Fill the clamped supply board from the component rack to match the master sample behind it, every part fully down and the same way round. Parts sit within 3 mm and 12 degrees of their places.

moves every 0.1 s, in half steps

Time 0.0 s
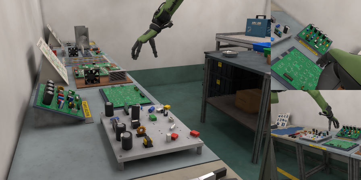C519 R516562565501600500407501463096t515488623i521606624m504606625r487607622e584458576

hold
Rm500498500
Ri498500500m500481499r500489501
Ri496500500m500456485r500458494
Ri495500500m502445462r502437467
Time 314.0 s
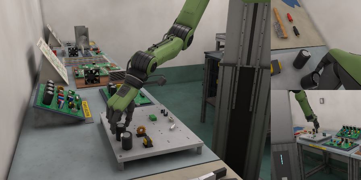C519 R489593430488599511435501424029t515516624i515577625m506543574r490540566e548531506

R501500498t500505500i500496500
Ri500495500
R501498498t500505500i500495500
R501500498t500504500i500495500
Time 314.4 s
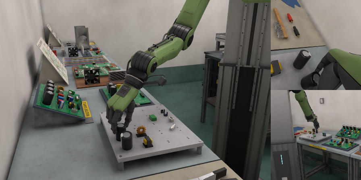C519 R489593430489599511435501424021t515521624i515572625m506543574r490540566e548531505

Rt500504500i500495500
Rt500504500i500495500
Rt500501500i500498500
R502500501t501508498i501492498m500500498r500500498
Rt501516496i502484495m500500497r500500497
Rt502520495i503480494m500500497r500500497
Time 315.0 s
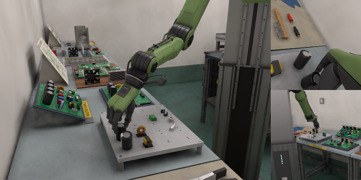C519 R489593430489599511435501424017t515524624i515568625m506543573r490540565e548531505

Rm500500497r500500497
Rt501520494m500500497r500500497
Rm500500497r500500497
Rt502520495i502480494m500500497r500500497
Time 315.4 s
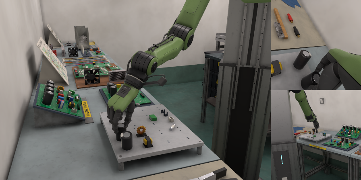C519 R489593430489599511435501424016t515525624i516568625m506543569r490540561e548531505

hold
Rm500500497r500501497
R501498498
R501490498m500500497r500501498
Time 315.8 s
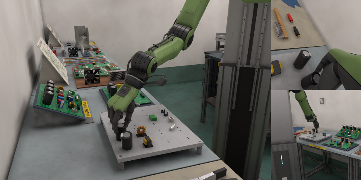C519 R489593430489599511435501424016t515525624i516568625m506543566r490541558e548531505

R500482500499500502500
R491476503496500507500m500501498r500501499
R482472510491500511500
R470472524483500515500
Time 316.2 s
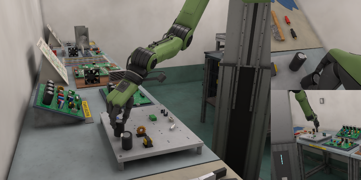C519 R487588431485599507435496424017t515525624i516568625m506544563r490542556e547532509

R462476540480500520500
R461480556482498520500
R465482565486498517500
R472484572494500513500
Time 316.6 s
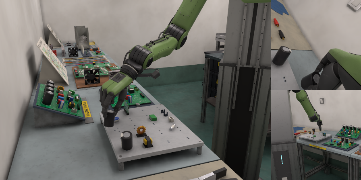C519 R479584441472596495438478425017t515525624i516568625m506544563r490542556e545533524

R477486578499500509500
R483490584505500508500
R483494592507500507500
R486496591511502505500
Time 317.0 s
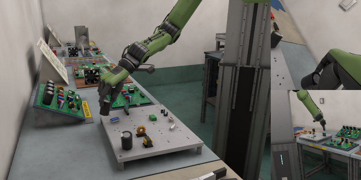C519 R474582458466594497439475425017t515525624i516568625m506544563r490542556e541529542

R487498585512502503500
R492500586512502503500
R492502588512502500500
R491504590510500499500
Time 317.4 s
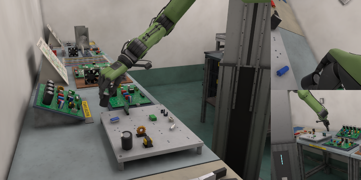C519 R472582477464593505438480424017t515525624i516568625m506544563r490542556e536521557

R491506587507498500500
R490510584506496499500
R491512580503496495500
R490518574500496493500
